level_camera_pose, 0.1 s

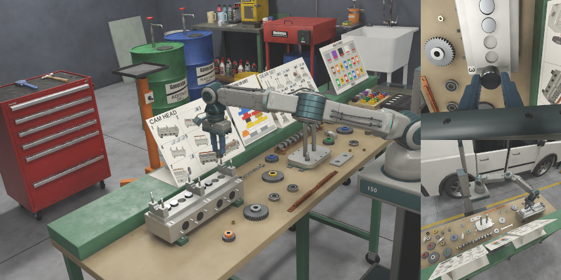R -29 681 1481, 1 100 -1, -72 1 69, 29. Base. Camera 906, -4 40 92, 100 9 0
R493670620501600499428501569029 B500500500

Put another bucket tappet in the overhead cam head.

R493672620501600500428501569000
